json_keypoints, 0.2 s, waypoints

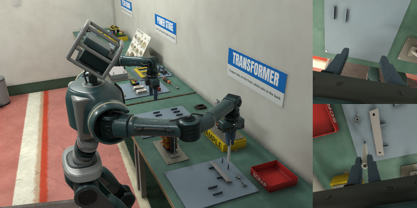R 579 -269 961, 0 0 -100, -100 0 0, 12. L 406 296 997, 0 0 -100, 0 -100 0, 67. Base. Camera -149 -1358 1776, 29 85 -43, 94 -34 -4
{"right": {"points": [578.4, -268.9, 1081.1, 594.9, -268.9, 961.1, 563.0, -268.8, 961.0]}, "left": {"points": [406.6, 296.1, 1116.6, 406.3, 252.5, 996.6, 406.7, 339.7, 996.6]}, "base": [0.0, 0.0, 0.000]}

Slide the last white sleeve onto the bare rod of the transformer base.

{"right": {"points": [558.7, -250.1, 1117.4, 569.0, -250.1, 997.5, 549.0, -250.1, 997.4]}, "left": {"points": [406.5, 296.1, 1116.6, 406.2, 252.5, 996.6, 406.6, 339.7, 996.6]}, "base": [-0.1, 0.0, 0.000]}
